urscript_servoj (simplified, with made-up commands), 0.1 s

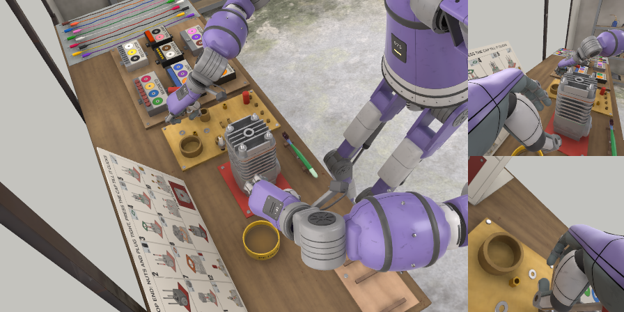R joints 69 46 -66 95 24 -70 56, 560 -254 55, -1 -20 -98, 99 -11 1, 14, tips 18 27 107, 17 67 108, 7 43 74, -10 40 66. L joints 77 54 -55 81 123 -71 -27, 488 178 214, -40 -48 -79, -64 76 -13, 49, tips 15 -15 124, 24 -78 126, 6 -79 125, -10 -41 66. Torso joints 466. Base. Camera 678 537 891, -18 -57 -80, -89 43 -11
right: servoj([1.2113, 0.8057, -1.1557, 1.6580, 0.4147, -1.2170, 0.9714])
right: rq_move(219)
right: set_thumb([0.018, 0.027, 0.107])
right: set_index([0.017, 0.067, 0.108])
right: set_middle([0.007, 0.043, 0.074])
right: set_ring([-0.010, 0.040, 0.066])
left: servoj([1.3445, 0.9447, -0.9531, 1.4173, 2.1507, -1.2363, -0.4724])
left: rq_move(125)
left: set_thumb([0.015, -0.015, 0.124])
left: set_index([0.024, -0.078, 0.126])
left: set_middle([0.006, -0.079, 0.125])
left: set_ring([-0.010, -0.041, 0.066])
set_torso([0.466])
set_base([0.000, 0.000, 0.0000])

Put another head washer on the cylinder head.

right: servoj([1.1954, 0.7276, -1.1471, 1.5096, 0.3505, -1.2167, 1.0431])
right: rq_move(218)
right: set_thumb([0.018, 0.026, 0.107])
right: set_ring([-0.010, 0.040, 0.065])
left: servoj([1.3439, 0.9453, -0.9526, 1.4186, 2.1516, -1.2361, -0.4722])
left: set_thumb([0.015, -0.014, 0.124])
left: set_middle([0.006, -0.079, 0.126])
left: set_ring([-0.010, -0.041, 0.065])
set_base([0.000, 0.000, 0.0004])
